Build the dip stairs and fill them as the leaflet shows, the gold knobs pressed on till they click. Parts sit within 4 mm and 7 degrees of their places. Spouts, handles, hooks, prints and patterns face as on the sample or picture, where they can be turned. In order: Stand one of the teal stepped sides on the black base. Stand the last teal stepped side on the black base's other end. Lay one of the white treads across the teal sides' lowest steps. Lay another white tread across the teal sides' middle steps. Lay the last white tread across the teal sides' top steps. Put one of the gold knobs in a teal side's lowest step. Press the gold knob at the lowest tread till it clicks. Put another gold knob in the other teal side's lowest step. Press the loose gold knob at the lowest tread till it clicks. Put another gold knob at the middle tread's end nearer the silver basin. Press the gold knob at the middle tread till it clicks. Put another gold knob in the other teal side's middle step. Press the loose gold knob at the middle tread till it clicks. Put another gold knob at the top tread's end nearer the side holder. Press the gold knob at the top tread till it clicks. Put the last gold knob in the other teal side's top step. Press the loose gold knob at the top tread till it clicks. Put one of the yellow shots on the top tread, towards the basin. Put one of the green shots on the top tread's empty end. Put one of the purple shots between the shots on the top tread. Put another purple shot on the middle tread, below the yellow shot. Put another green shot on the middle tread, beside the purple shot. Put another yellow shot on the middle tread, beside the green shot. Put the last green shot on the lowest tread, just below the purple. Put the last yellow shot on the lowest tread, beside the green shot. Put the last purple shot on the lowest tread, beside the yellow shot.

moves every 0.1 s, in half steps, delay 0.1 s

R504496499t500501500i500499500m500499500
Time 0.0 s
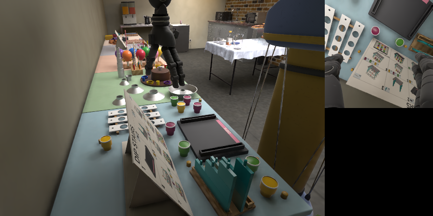C528 R498556421501600500564499423152t500408677i515590678m485590678e484431520

Rt500509500i500491500m500491500
R502494501t500512500i500488500m500488500
R502494501t500511499i500489499m500489499
Rt500508499i500490499m500490499
Rt500507500i500489500m500489500
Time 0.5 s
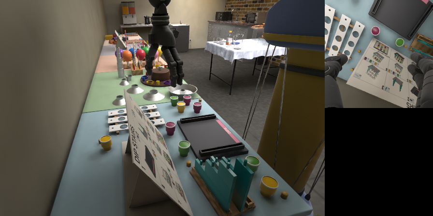C528 R498555421501600500564499423136t500420677i515578678m485578678e484430520

Rt500506500i500488500m500488500
Rt500506500i500488500m500488500
Rt500507500i500488500m500488500
R504496499t500508500i500488500m500488500
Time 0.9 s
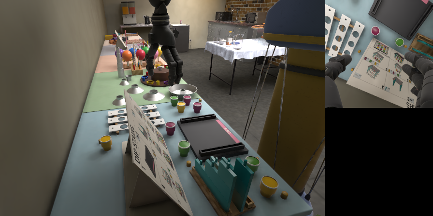C528 R498555421501600500564499423114t500428677i515564678m485564678e484430520

R506494500t500508500i500488500m500488500
Rt500509500i500488500m500488500
R504496499t500509500i500488500m500488500
Rt500510500i500488500m500488500
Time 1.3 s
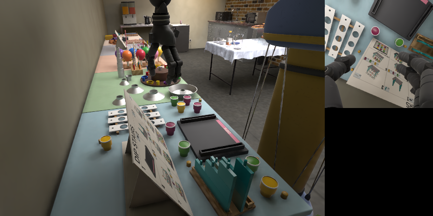C528 R498555421501600500564499423090t500438677i515550678m485550678e484430520

Rt500510500i500488500m500488500
Rt500510500i500488500m500488500
Rt500512500i500488500m500488500 B498498500
Rt500512500i500488500m500488500 B493491500
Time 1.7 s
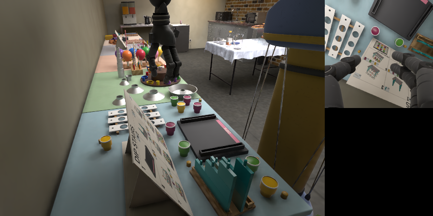C528 R498555421501600500564499423060t500451677i515534678m485534678e484430520

Rt500512500i500494500m500494500 B486481501
Rt500512500i500495500m500495500 B478471502
Rt500512500i500496500m500496500 B473465502
Ri500499500m500499500 B470462502
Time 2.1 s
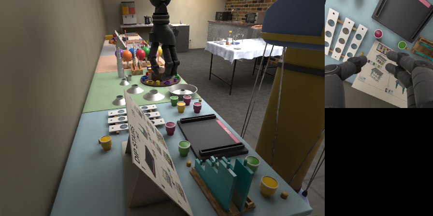C528 R498555429501600500564500423039t500464677i515526678m485526678e484430529

Rt500508498i500492498m500492498 B471462501
Rt500503500i500499500m500499500 B475466501
Rt500508498i500495499m500495499 B481475501
Rt500518494i500487496m500487496 B488485500
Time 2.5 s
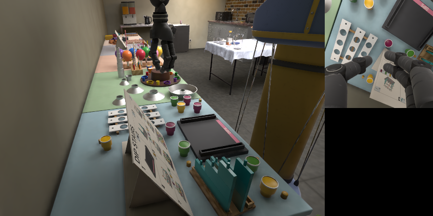C528 R497554449501600500564499423023t500475676i515520677m485520677e482430547

Rt500500501i500502501m500502501
hold
hold
hold
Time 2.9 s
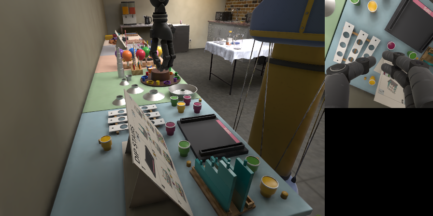C528 R497555452501600500564499423017t500480676i515519677m485519677e482430550

Rt500499500
hold
hold
hold
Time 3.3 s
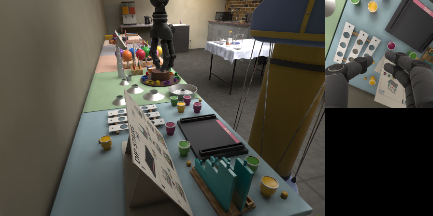C528 R497555453501600500564499423024t500476677i515522678m485522678e482430552

hold
hold
R509498490500496500500t500503500i500497500m500497500
R516500476500492500500t500508497i500493498m500493498
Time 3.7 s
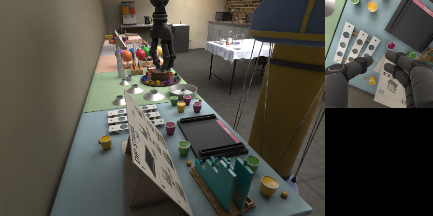C528 R497555452501600500564499423024t500476677i515522678m485522678e482430551

R528504448500486500500t500503500i500497500m500497500
R538506424500480500500t500509497i500492498m500492498e489496417
R547510408500474500500t500498502i500501501m500501501
R551510400499470502500t500498501
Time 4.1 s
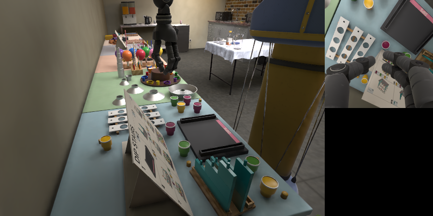C528 R502556443501600500571499430013t500482675i515517678m485517678e481430539

R553510399500470500500i500504501m500504501e499502387
R551508400500470500500e502504388
R550510402498470499500e507508394
R551510400498470501500e511510393
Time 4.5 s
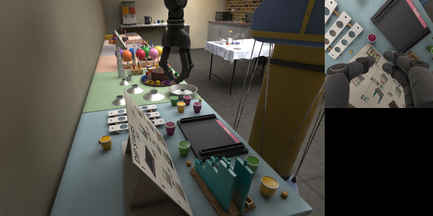C528 R512559422501600501585500447016t500480676i515519678m485519678e480429514

R552510399498472501500e518508391
R552510397498472499500e525508389
R552510399500470500500
R552508399500470500500
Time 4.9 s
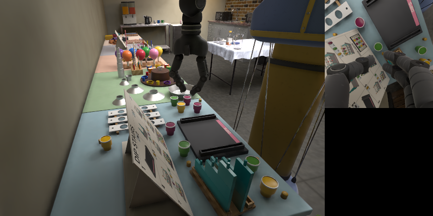C528 R522562400501600501594499466017t500480676i515519678m485519678e484430490

R552510399498470499500
R551512400498470501500e538512401
R551510400498470501500e545506401
R552510399498472499500e548510404
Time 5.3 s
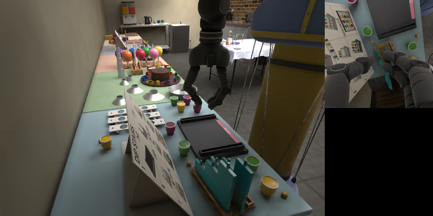C528 R532564379501600501599499488017t500480676i515519678m485519678e492432467

R553512399498472499500e555516402
R552510399499470502500e557510407
R551510400499470502500e561514410
R548514402498472501500e564516413
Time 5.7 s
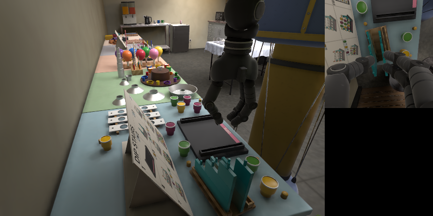C528 R543567357501600501600499509017t500480676i515519678m485519678e504433446

R543530419498476499500
R533544439498480499500
R519544466
R506532487
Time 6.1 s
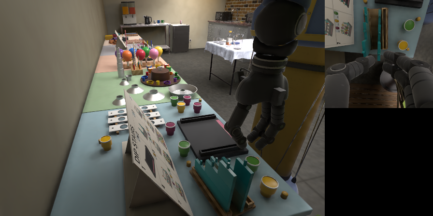C528 R551573340501600502596498527017t500480676i515519678m485519678e516438430

R502516499498500501500
R503504503
hold
hold
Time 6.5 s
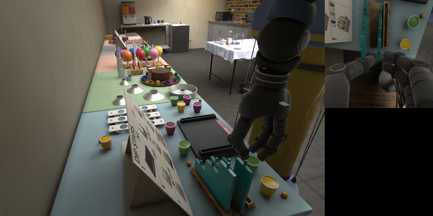C528 R552578338501600501596499529017t500480676i515519678m485519678e518442428

R503508497
R503518497
R504530499
R502536501
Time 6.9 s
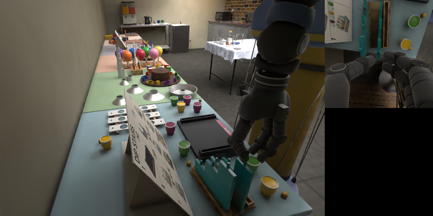C528 R552580338501600501596499529017t500480676i515519678m485519678e518443428

R502540501
R502536501
R504530501
R504524501t500504500i500495500m500495500e510516488
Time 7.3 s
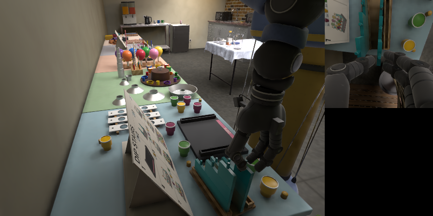C528 R552588338501600501596499529017t500480676i515519678m485519678e518449427

R502512499499500502500t500505500e509508492
R502504499i500495500m500495500
Rt500505500i500494500m500494500
Rt500499500i500494500m500494500
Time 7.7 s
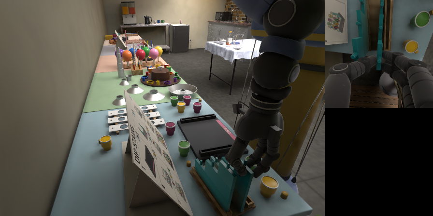C528 R552593338501600501596499529009t500484677i515515678m485515678e519451426

Rt500503498i500497498m500497498
Rt500509496i500494497m500495497
Rt500516493i500492495m500492495
Ri500491496m500491496
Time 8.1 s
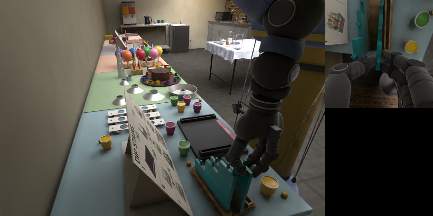C528 R552592338500600501596499529007t500484676i515513678m485513678e519451426

R504494499t500514494i500490496m500490496
R504484501
R504474501
R502460501
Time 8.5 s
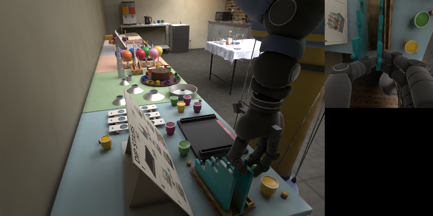C528 R552591338500600501596499529005t500486676i515513678m485513678e519450426

R503450503502502501500
R499440523502510501500
R492438546500518500500
R487456569501526498500e452480556
